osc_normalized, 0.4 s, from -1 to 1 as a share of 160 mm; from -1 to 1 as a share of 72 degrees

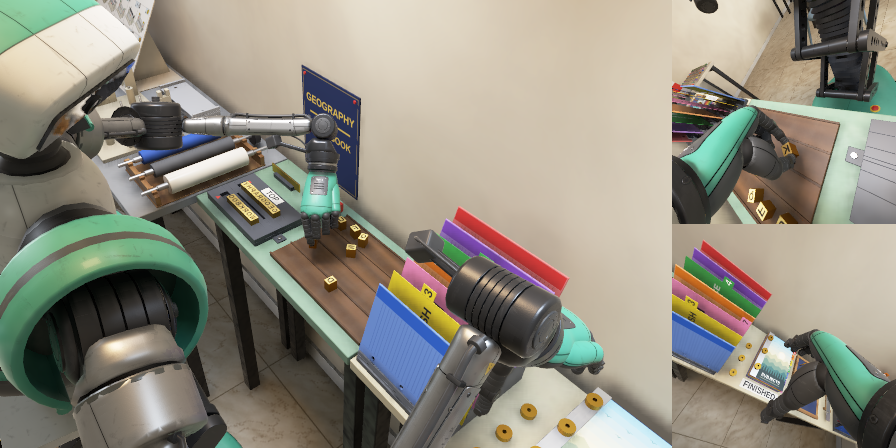R 380 -460 1093, 0 0 -100, 100 0 0, 96, tips 15 -12 123, 21 106 124, 4 106 125, -13 107 122, -28 104 102. L 468 92 853, -1 0 -100, 64 77 0, 6, tips 15 -31 124, 15 -61 125, 6 -44 69, -10 -40 61, -21 -39 55. Base. Camera 24 -621 1585, 44 63 -64, 82 -58 0

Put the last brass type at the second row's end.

[0.000, 0.000, 0.000, 0.000, 0.000, 0.000, -1.00, 0.000, 0.000, 0.000, 0.000, 0.000, 0.000, 0.000, 0.000, 0.000, 0.000, 0.000, 0.000, 0.000, 0.000, 0.000, -0.074, 0.300, 0.143, 0.002, -0.002, 0.333, 1.00, 0.000, 0.000, 0.000, 0.000, 0.000, 0.000, 0.000, -0.001, -0.015, 0.001, -0.006, -0.016, -0.004, -0.007, -0.014, 0.000, 0.000, 0.000]
